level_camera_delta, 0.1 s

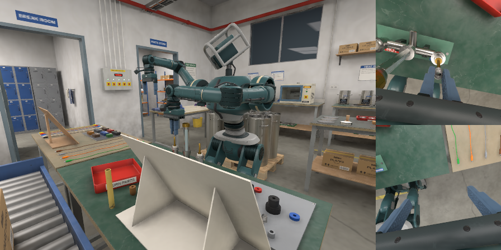R -251 32 1217, 0 100 0, -72 0 70, 110. L -72 223 896, 0 100 1, -72 -1 70, 15. Base. Camera 395, 0 20 98, 100 2 0

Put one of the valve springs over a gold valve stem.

L499505500500500500495 B500500500
